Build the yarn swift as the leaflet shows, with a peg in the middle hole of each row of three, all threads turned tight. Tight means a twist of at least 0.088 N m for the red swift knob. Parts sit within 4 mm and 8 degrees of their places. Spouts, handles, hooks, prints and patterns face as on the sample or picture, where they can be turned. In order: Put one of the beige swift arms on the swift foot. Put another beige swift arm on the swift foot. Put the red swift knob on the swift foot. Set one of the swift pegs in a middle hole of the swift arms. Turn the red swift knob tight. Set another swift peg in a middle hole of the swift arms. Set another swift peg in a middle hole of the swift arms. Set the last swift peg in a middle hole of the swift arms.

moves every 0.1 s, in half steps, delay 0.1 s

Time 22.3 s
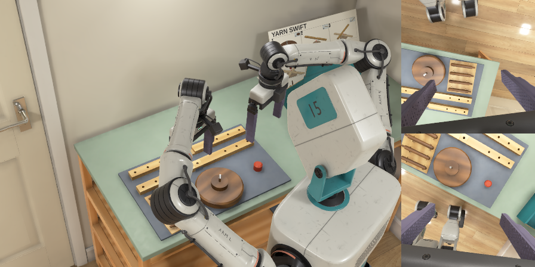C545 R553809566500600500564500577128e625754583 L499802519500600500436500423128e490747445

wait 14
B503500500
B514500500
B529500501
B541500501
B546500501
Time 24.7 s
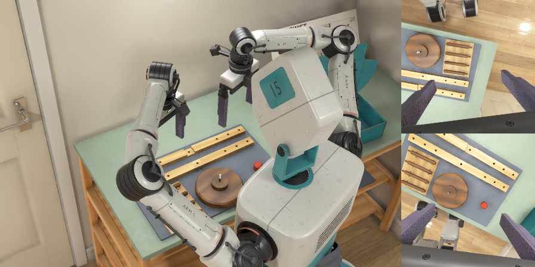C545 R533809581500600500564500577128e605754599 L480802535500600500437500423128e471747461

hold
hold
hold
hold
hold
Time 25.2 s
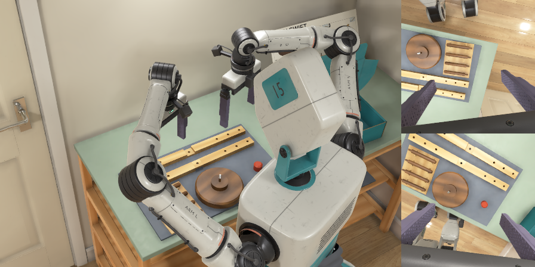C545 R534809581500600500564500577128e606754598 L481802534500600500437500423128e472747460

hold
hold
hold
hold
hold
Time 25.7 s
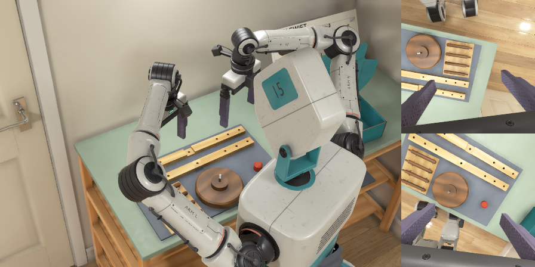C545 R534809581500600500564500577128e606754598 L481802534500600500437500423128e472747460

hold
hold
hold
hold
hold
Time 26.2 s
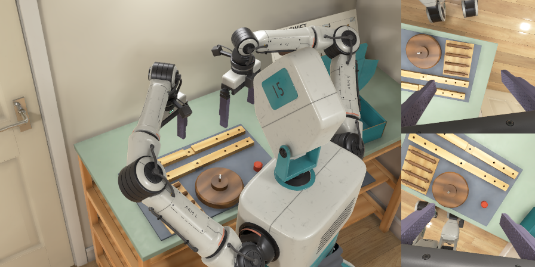C545 R534809581500600500564500577128e606754598 L481802534500600500437500423128e472747460

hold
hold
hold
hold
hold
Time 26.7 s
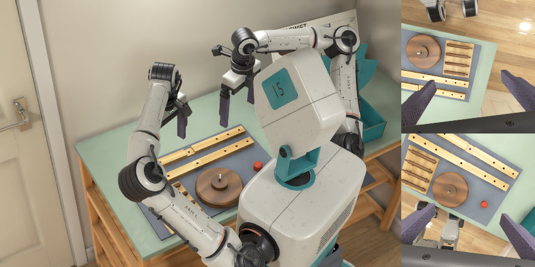C545 R534809581500600500564500577128e606754598 L481802534500600500437500423128e472747460

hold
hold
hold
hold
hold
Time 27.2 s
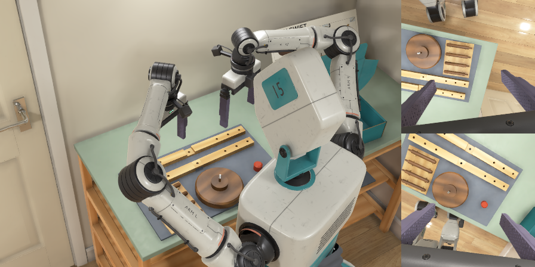C545 R534809581500600500564500577128e606754598 L481802534500600500437500423128e472747460

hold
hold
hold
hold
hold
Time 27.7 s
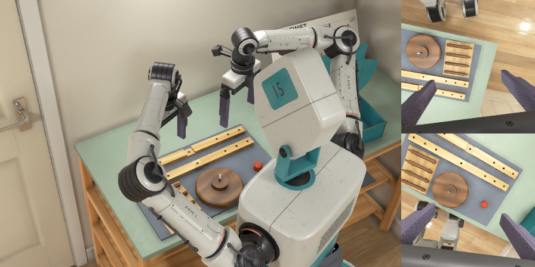C545 R534809581500600500564500577128e606754598 L481802534500600500437500423128e472747460

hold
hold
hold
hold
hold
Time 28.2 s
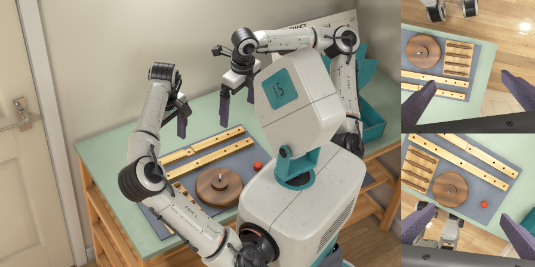C545 R534809581500600500564500577128e606754598 L481802534500600500437500423128e472747460

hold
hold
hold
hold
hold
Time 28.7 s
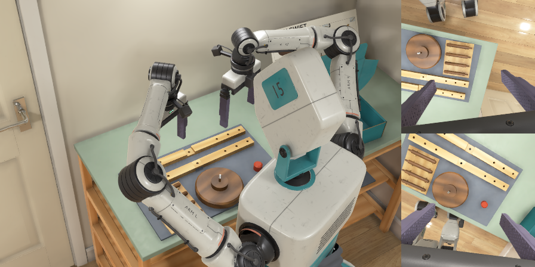C545 R534809581500600500564500577128e606754598 L481802534500600500437500423128e472747460

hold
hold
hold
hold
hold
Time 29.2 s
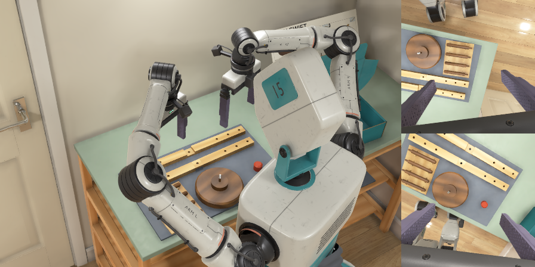C545 R534809581500600500564500577128e606754598 L481802534500600500437500423128e472747460

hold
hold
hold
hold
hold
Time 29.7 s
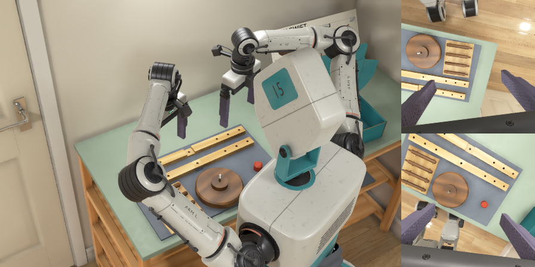C545 R534809581500600500564500577128e606754598 L481802534500600500437500423128e472747460

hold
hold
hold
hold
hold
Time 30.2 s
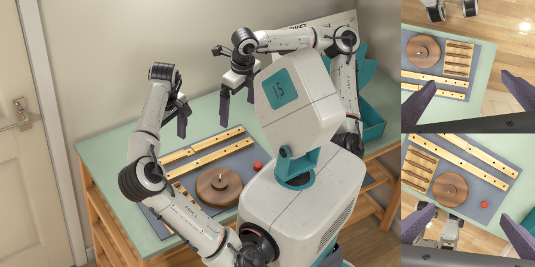C545 R534809581500600500564500577128e606754598 L481802534500600500437500423128e472747460

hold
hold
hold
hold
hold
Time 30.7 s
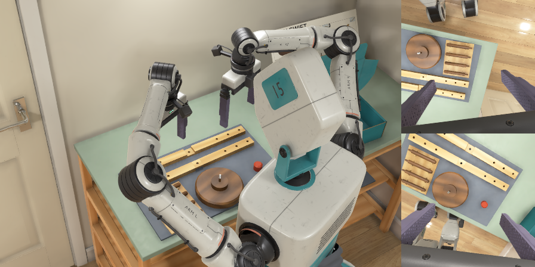C545 R534809581500600500564500577128e606754598 L481802534500600500437500423128e472747460

R494512506500504500460
R485528515500508500460
R474552526500512500460
R463572535500516500500
R457582541500520500460e467522511
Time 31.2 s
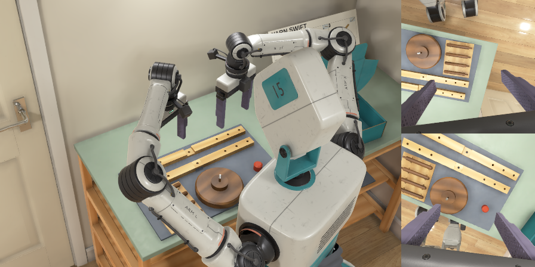C545 R530818585500600500569500572096e603757600 L481802534500600500437500423128e472747460

R455584541500522500460e465522509
R455584541502522502471e463526509
R455584543502520502500e461530509
R455584543502520502500
R455584543502522502500
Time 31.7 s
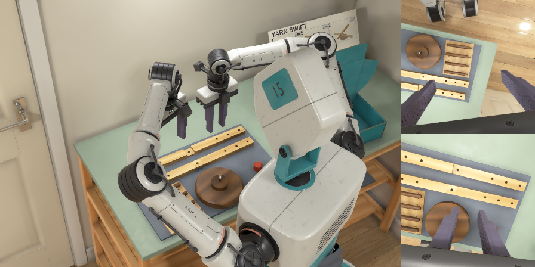C545 R517841596501600500582500557038e593764603 L481802534500600500437500423128e472747460

R455584543500522502500
R455582541500520502500
R459578539502520502500
R463566533502524502500e456532495
R478538520502556500500e471512492
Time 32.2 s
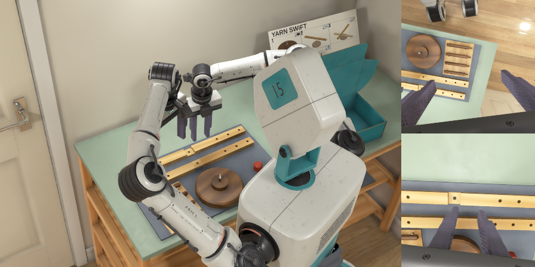C545 R506863607501600500592500539038e579776604 L481802534500600500437500423128e472747460

R492512505502592500500e489494493
R498500500502606502500e500488496
R500498500500608502500e504496500
R500498500500610502500
R500502500500606500500
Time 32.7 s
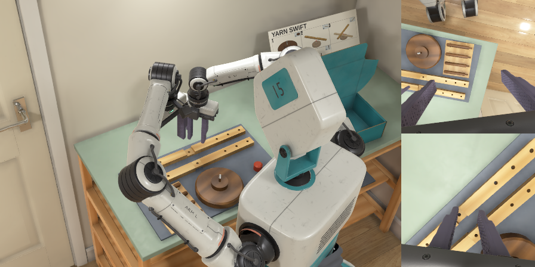C545 R504867609500600500589500454038e575776602 L481802534500600500437500423128e472747460

R500516500500576500500
R500530500500544500500e498518504
R500530500500526500500e503528508
R500520500500516500500
R500510500500508500500
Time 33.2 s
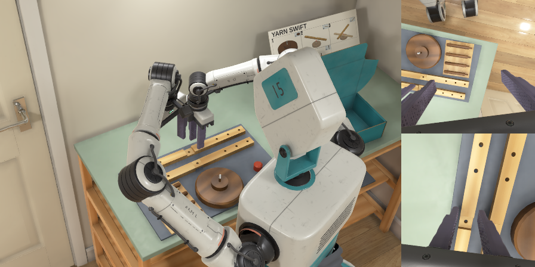C545 R504872609500600500553500415038e575779603 L481802534500600500437500423128e472747460

hold
hold
hold
R500506500
R500514500
R502526500
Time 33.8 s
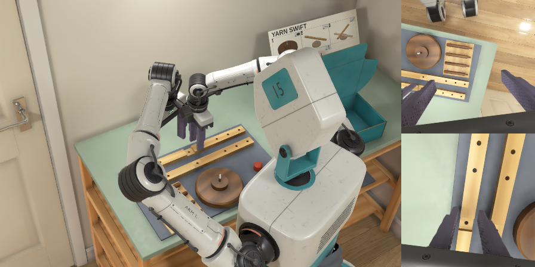C545 R504874609500600500551500414038e574780603 L481802534500600500437500423128e472747460

R502532500
R500526500
R498518500
R500508500
hold
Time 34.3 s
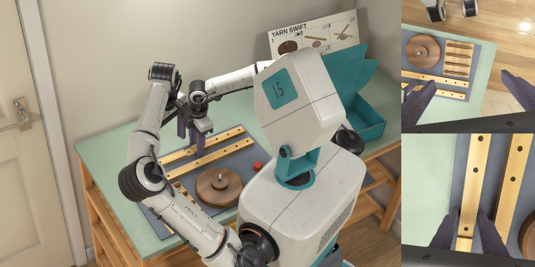C545 R504880609500600500551500414038e573784603 L481802534500600500437500423128e472747460

R500500500
hold
R500500500500500500462
hold
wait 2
R500498500
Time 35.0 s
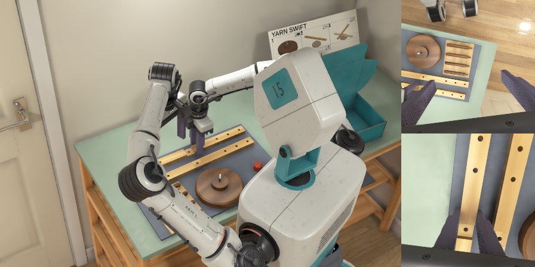C545 R504880609500600500551500414029e573784603 L481802534500600500437500423128e472747460

R500486498500502500500
R502470494500506500500
R512452479500512502500
R523440462500514502500
R537446443500514500500
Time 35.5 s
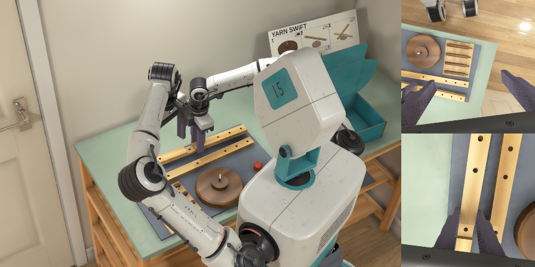C545 R505874607500600500546500411029e576780603 L480802534500600500437500423128e472747460

R546460429498514498500
R550466424498512498500
R550466422498512500500e534464497
R550472420498514500500e529462492
R550478420498514500500
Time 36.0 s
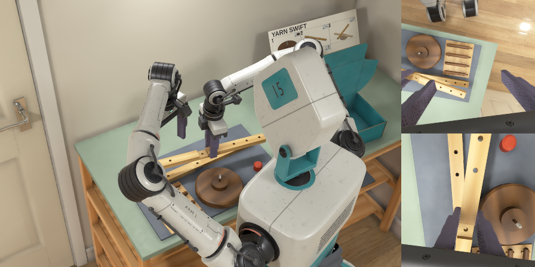C545 R517863588499600501534501406029e586769603 L481802534500600500437500423128e472747460

R548488422498514500500
R544496427498514500500
R534500447498512498500
R521500466498508498500
R507502483
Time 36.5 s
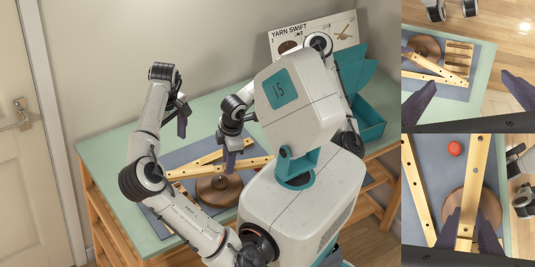C545 R530860568500600500522501402029e590763602 L481802534500600500437500423128e472747460

hold
R500500500
hold
hold
R500502500
R500508500502500502500
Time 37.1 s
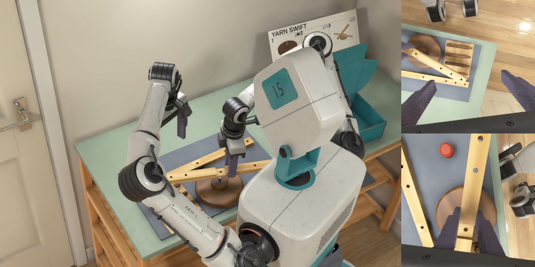C545 R531860566500600500520500402029e590763601 L481802534500600500437500423128e472747460

R500510500
R500510500
R500510500
R500510500
R500508500
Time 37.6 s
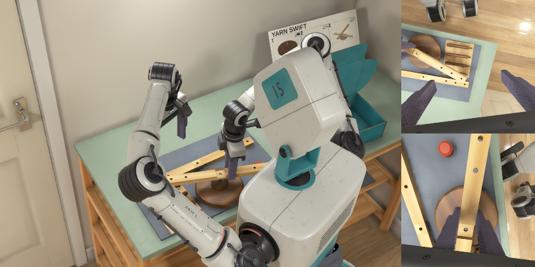C545 R531863566499600500520501402029e589763602 L481802534500600500437500423128e472747460

R500508500
R502506500
R502504500e498496498
R502502502
R500502502
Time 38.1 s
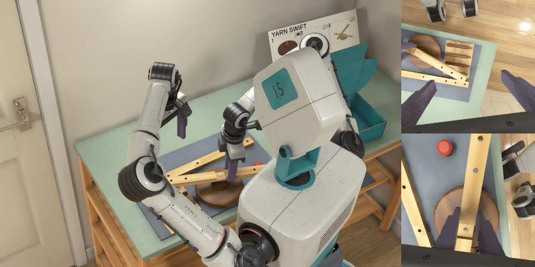C545 R531865566499600500520501402029e588764602 L481802534500600500437500423128e472747460

R498502502
R496502500
R496502498
R498502496
R502502496
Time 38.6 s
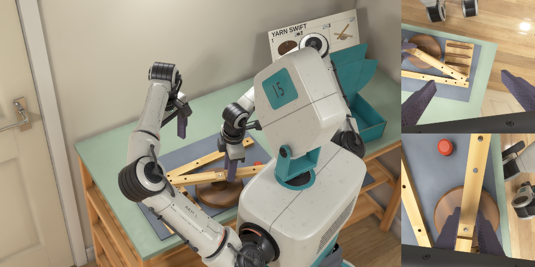C545 R530865566499600501520501402029e588764602 L481802534500600500437500423128e472747460

hold
R502504500
R500508502
R500512502
R500516502e494518506
